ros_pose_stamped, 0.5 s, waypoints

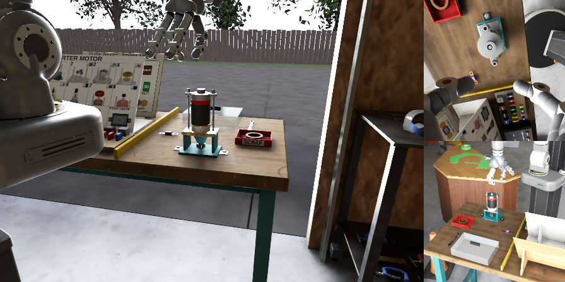R 495 -26 283, 0 0 -100, -100 -7 0, 55, tips 0 -40 164, 30 125 157, 0 38 166, -30 125 157. Base. Camera -167 -529 329, 79 50 -34, 54 -84 1
pose: {position: {x: 0.4953, y: -0.0259, z: 0.2831}, orientation: {x: 0.730, y: -0.684, z: 0.001, w: 0.000}}
gripper: {position: 0.0551}
thumb: {thumb_x: 0.0000, thumb_y: -0.0403, thumb_z: 0.1640}
index: {index_x: 0.0303, index_y: 0.1246, index_z: 0.1572}
middle: {middle_x: 0.0000, middle_y: 0.0381, middle_z: 0.1659}
ring: {ring_x: -0.0303, ring_y: 0.1251, ring_z: 0.1565}
base: {forward: 0.0000, left: 0.0000, turn_left: 0.000}

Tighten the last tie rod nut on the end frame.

pose: {position: {x: 0.4953, y: -0.0259, z: 0.2851}, orientation: {x: 0.730, y: -0.684, z: -0.001, w: 0.001}}
gripper: {position: 0.0549}
thumb: {thumb_x: 0.0000, thumb_y: -0.0403, thumb_z: 0.1631}
index: {index_x: 0.0303, index_y: 0.1246, index_z: 0.1573}
middle: {middle_x: 0.0000, middle_y: 0.0390, middle_z: 0.1660}
ring: {ring_x: -0.0303, ring_y: 0.1250, ring_z: 0.1566}
base: {forward: 0.0002, left: 0.0000, turn_left: 0.001}
